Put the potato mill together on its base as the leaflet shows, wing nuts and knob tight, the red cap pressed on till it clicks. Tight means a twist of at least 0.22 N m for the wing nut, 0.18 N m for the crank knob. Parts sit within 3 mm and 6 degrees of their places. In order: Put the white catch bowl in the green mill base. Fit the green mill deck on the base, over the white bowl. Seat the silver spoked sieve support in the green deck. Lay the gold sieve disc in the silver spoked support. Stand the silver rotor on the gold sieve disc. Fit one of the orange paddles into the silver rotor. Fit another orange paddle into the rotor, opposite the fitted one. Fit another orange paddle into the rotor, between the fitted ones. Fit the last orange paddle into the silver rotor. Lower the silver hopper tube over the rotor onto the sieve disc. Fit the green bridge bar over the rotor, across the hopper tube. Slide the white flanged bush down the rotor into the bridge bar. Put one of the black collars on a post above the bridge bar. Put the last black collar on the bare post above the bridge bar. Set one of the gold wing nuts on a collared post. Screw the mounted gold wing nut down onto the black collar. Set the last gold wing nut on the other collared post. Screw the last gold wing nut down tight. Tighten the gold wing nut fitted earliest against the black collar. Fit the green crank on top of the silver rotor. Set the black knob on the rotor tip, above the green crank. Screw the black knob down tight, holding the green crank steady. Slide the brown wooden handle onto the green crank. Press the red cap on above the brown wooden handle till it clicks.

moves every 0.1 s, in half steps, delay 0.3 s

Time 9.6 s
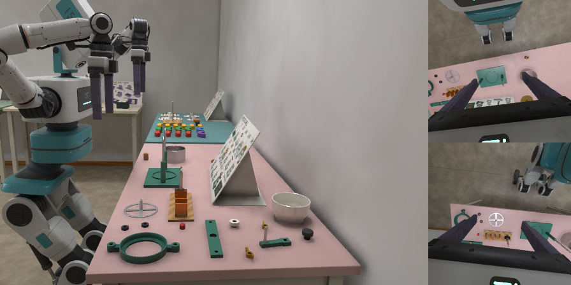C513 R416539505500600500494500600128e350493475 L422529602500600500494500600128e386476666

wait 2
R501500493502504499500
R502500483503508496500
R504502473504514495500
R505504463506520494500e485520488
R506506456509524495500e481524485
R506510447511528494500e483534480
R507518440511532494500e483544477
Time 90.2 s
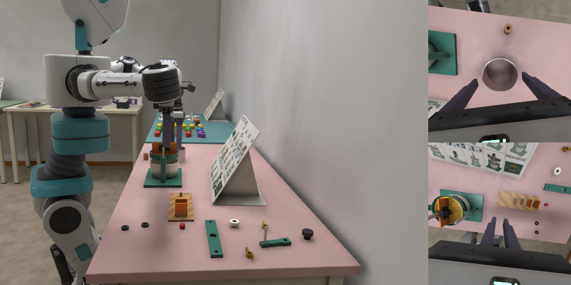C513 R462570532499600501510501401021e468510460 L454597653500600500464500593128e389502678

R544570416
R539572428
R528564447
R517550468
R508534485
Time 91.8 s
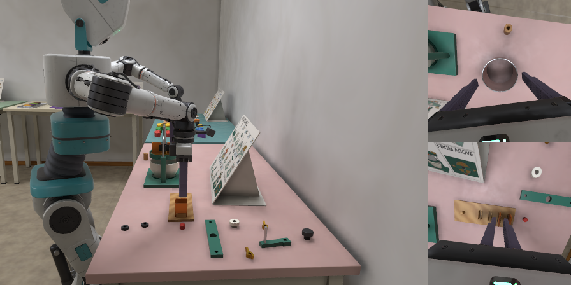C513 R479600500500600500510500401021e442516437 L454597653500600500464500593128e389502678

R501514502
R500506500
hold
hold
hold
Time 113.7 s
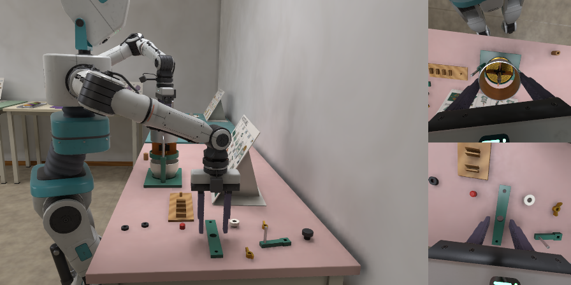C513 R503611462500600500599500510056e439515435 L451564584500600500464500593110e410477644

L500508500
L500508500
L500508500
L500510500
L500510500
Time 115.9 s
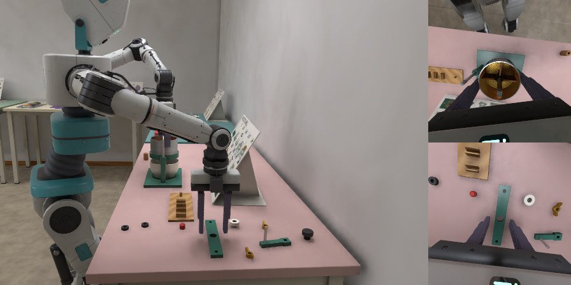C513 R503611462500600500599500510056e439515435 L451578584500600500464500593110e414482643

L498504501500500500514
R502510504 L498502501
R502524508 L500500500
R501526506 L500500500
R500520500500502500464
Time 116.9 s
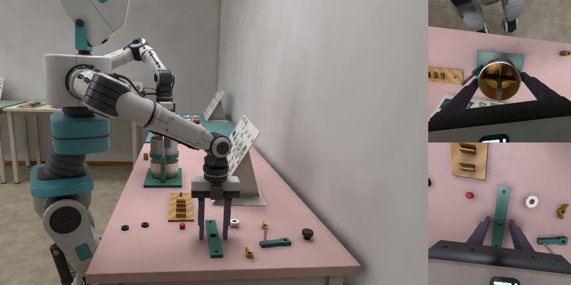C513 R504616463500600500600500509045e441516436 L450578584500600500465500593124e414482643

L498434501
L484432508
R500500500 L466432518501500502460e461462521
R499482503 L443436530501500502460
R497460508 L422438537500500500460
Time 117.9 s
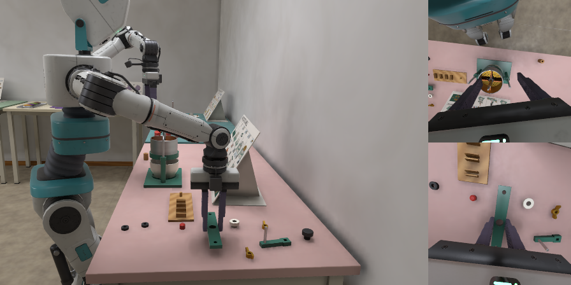C513 R502609466500600501600500509031e438515434 L433549592501600500464501593090e394468656

R453438595 L409444546e408504544
R454438597 L414448543e415510536
R452438598501498502500 L425452537e425512528
R452440598 L442462528
R454440597 L463474520
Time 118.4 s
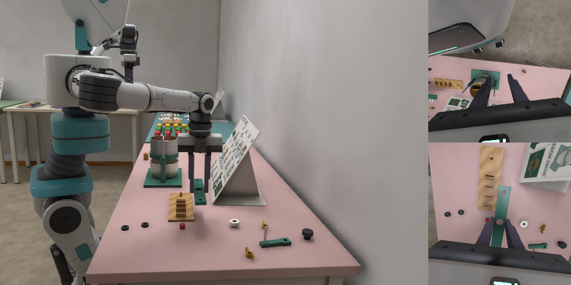C513 R491590489501600500600499509031e439515435 L408532605501600500465500593046e369466669

R454442597e571488553 L481488510e492504502
R454442597e575480565 L495496503e495500503
R454442597e575478574
R450444599e573472588
R451448600e568464600
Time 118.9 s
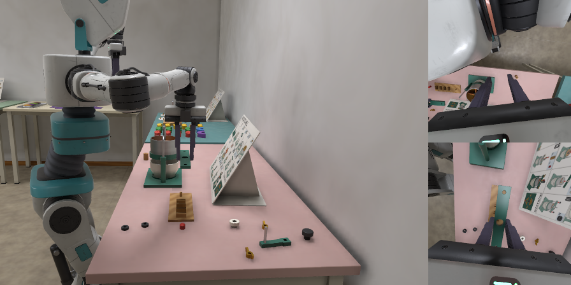C513 R477573516501600500600499510031e454514445 L395523612500600500465500594046e355468674

R451452600
R450456603501500502500
R449460604
R447468605
R446476608e513464622
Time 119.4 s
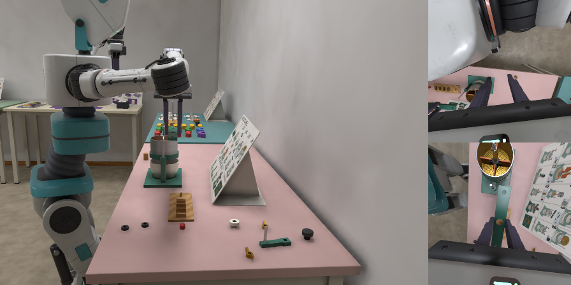C513 R464558543501600500600499510031e474505470 L395523612500600501464499593046e355468674

R448488602e502468614
R454500592
R467512570
R479520542 L500500500
R491520521
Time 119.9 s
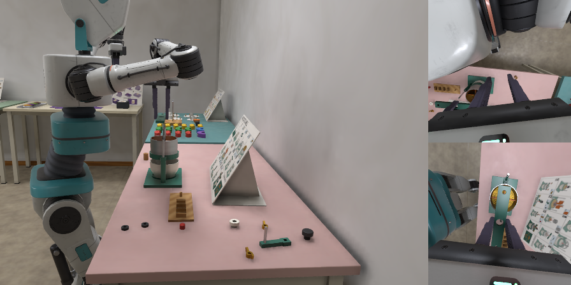C513 R449550572500600499600500510031e480495505 L394523612500600501464499593046e355468674

R497516508
R499510503
R501506502
hold
R500500500
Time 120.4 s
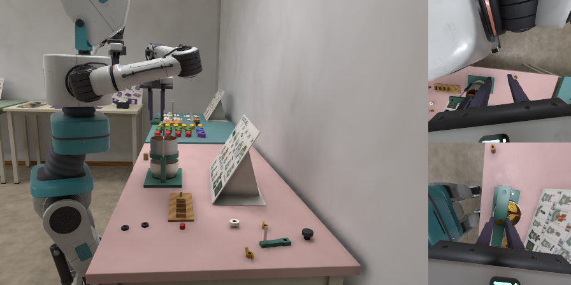C513 R443554583500600500600500510031e479496517 L394523612500600501464499593046e355468674

hold
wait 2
R514500501
R529502503502500499500
R535504502503500501500
R533508503
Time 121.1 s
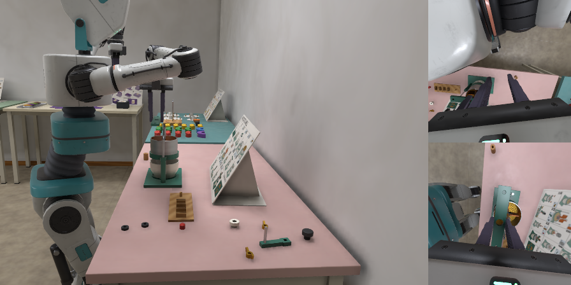C513 R443555583500600500599500510031e479496518 L394523612500600500464499593046e355468674

R520522503
R505532502
R500530500
R499524498
R499514498
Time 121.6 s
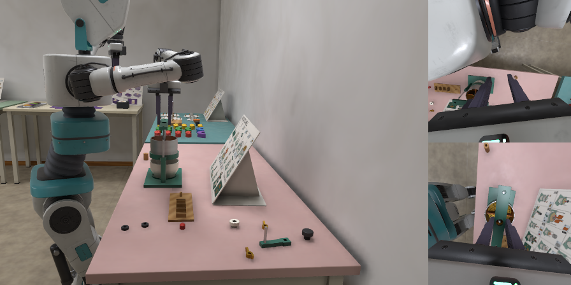C513 R451559584499600501599500510031e480499514 L394523612500600500464499593046e355468674

R500504500
hold
hold
R500502500
R500506500
R500510500
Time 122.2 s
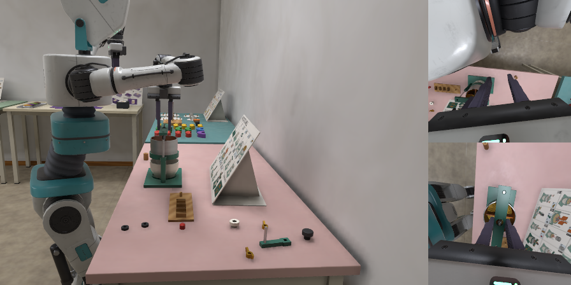C513 R451564584500600501600500510031e481502514 L394523612500600500464499593046e355468674

R500510500
R500510500
R500510500
R500510500
R500510500
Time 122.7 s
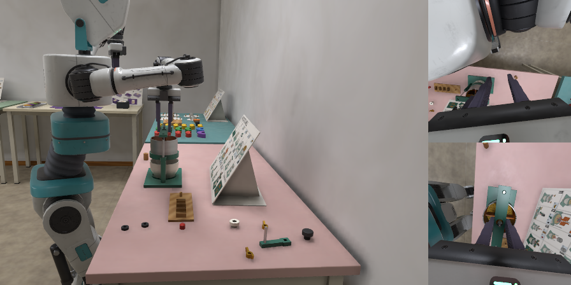C513 R451566584500600501599500510031e481503514 L394523612500600500464499593046e355468674

R500510500
R500510500
R500510500
R500508500
R500508500
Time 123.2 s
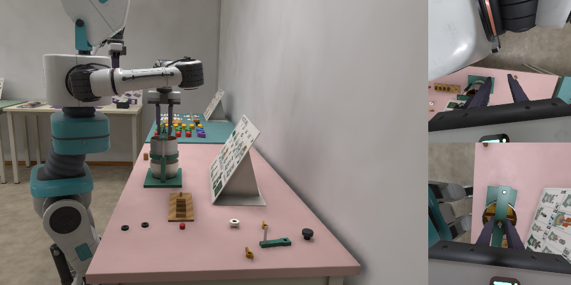C513 R451569584500600501600500510031e481505514 L394523612500600500464499593046e355468674

R500510500
R500508500
hold
hold
R500502500502502499514
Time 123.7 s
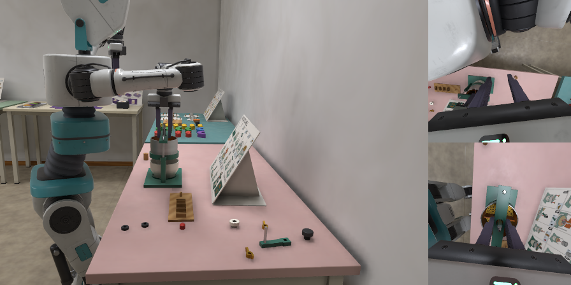C513 R451572584500600501600500510031e481506514 L394523612500600500464499593046e355468674

R500500500
R500500500501500502500
hold
hold
R500496500
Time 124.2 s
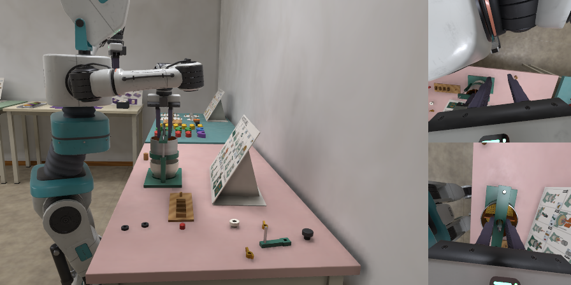C513 R451572584500600501600500509031e481506515 L394523612500600500464499593046e355468674

R500478496
R502458487
R510452463
R520458435
R534470410
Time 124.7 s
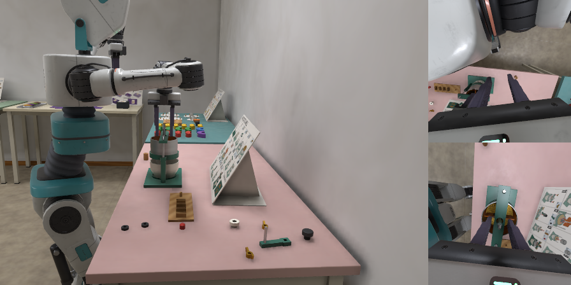C513 R451568583500600501600500509045e481506514 L394523612500600500464499593046e355468674

R543486393500500500508e488500382
R552500389e478512376
R560514391e468524379
R567528399e461528392
R571538404496500500500e458528407
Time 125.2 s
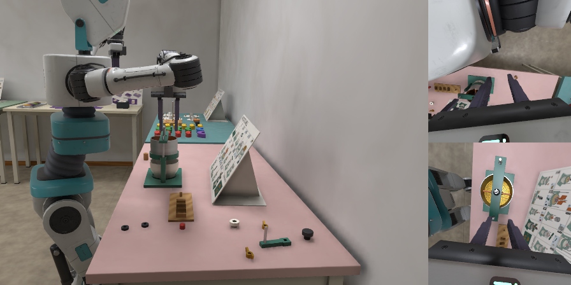C513 R459560561500600502600500509045e480503491 L394523612500600500464500593046e355468674

R573544407e455528420
R572548410e452524426
R571550411
R571550413
R571552413
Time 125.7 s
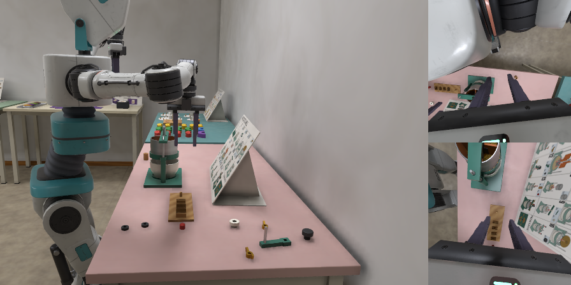C513 R477568537499600501600500510053e469510461 L394523612500600500464500593046e355468674

R571552411
R568552410
R569554412
R570554413499498498500
R568556414
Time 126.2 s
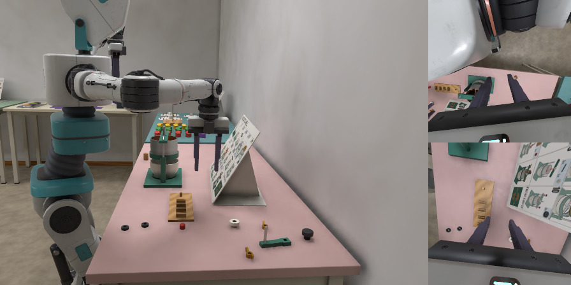C513 R498584510499600501600501510053e457515447 L394523612500600500464500593046e355468674

R562558424
R552558436
R537552458
R522540477
R511526492
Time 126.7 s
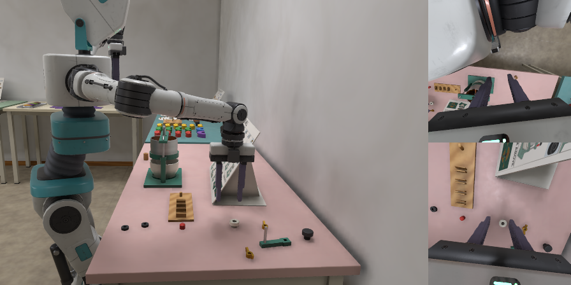C513 R516600486499600501599501510053e455518445 L394523612500600500464499593046e355468674

R505516497
R503510501
R501506502
hold
hold
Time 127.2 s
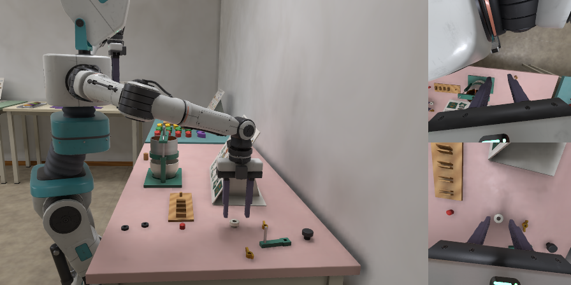C513 R521608481500600501599500510053e457520447 L394523612500600500464499593046e355468674

R500500500
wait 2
R495514503
R491526505
R495524503e504498503
R498518501500500500464
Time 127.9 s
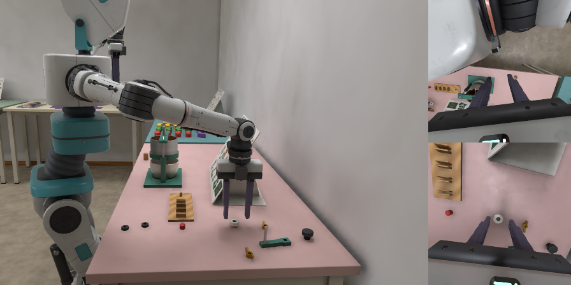C513 R521609482500600501599500510053e457520447 L394523612500600500464499593046e355468674

hold
R500504500
hold
hold
hold
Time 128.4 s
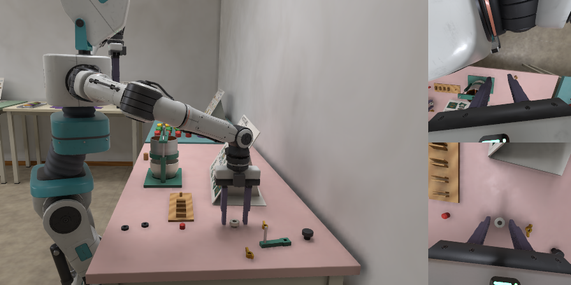C513 R520614482500600500599500511053e458520448 L394523612500600500464499593046e355468674

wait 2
R500498500
R497478504
R492456511
R478440532
R463432554
R451434574
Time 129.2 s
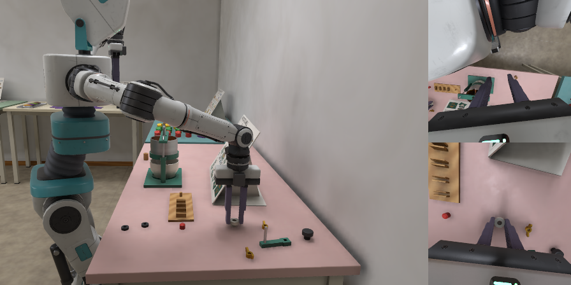C513 R520613482500600500599500510028e457520447 L394523612500600501464499593046e355468674

R443438584
R441442590
R439444591
R440444593
R440444593e537484535 Le498500501
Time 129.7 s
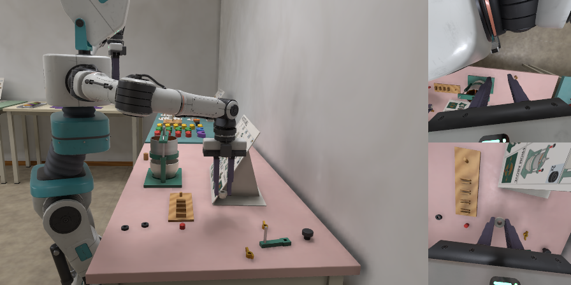C513 R509594498501600500599499510028e455517445 L394523612500600501464499593046e355468674

R439446593
R438446592
R439448591
R439448591
R439448593e546468582
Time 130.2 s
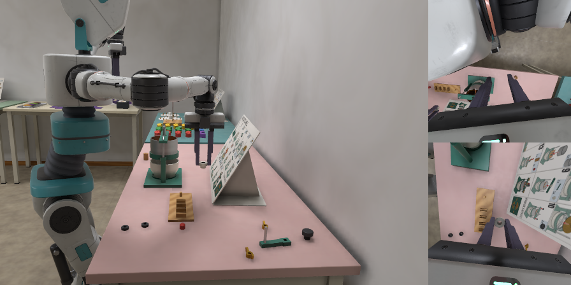C513 R494580521501600500599499510028e463514453 L394523612500600501464499593046e355468674

R439450593
R438450592
R439450593
R439452593
R439452593
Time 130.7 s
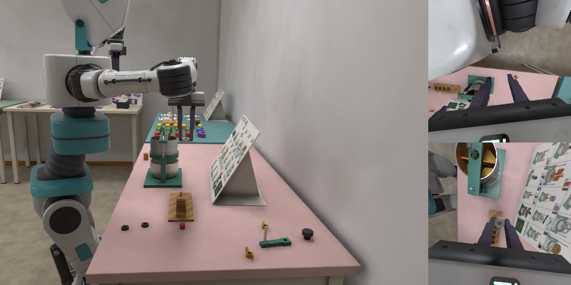C513 R474564549500600500599500510028e476507474 L394523612500600501464499593046e355468674

R442460587
R448470577
R461488559
R473504539e493488542
R488512520
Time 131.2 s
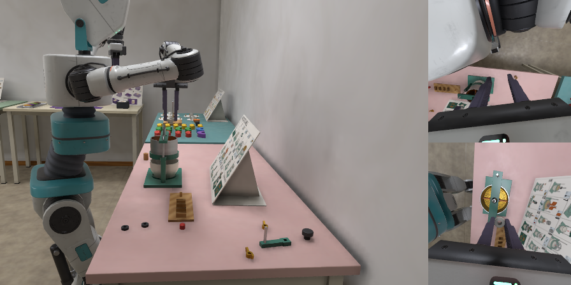C513 R457551574500600500599500510028e480497504 L394523612500600501464499593046e355468674

R497514506
R499510503500500500500
R501506502
hold
hold
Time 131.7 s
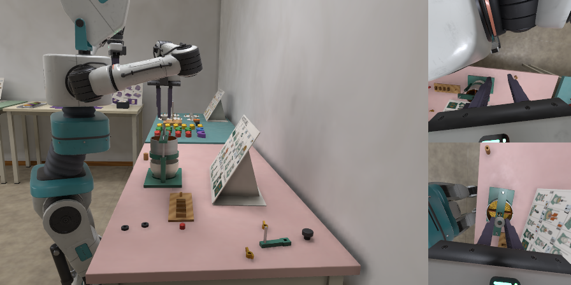C513 R451551584500600500599500510028e479495515 L394523612500600501464499593046e355468674

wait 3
R499502498
R499506498
R500510500
R500512500
R500512500
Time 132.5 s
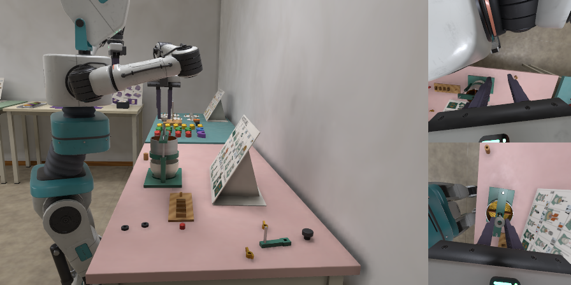C513 R451552584500600500599500510028e479495515 L394523612500600500464499593046e355468674

R500512500
R500510500
R500510500
R500508500
hold
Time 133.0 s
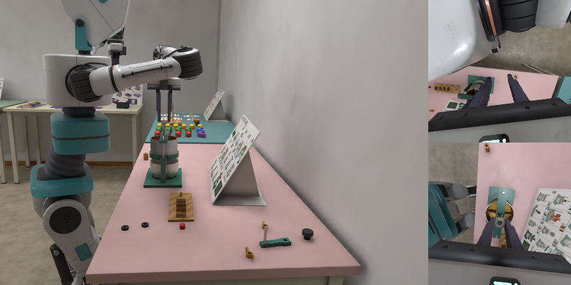C513 R451555584500600500599500510028e480497515 L394523612500600500464499593046e355468674

hold
hold
R500520500
R500538500
R500544500
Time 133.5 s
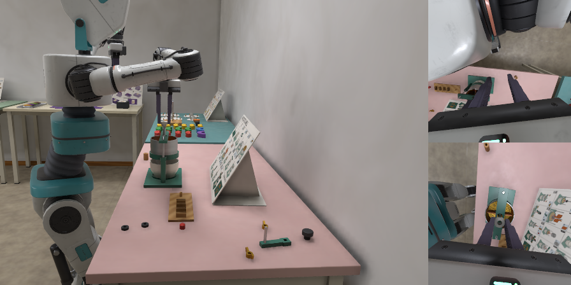C513 R451557584500600500599500510028e480498515 L394523612500600500464499593046e355468674

R501538502
R500528500
R499518498
R500514500
R502512499
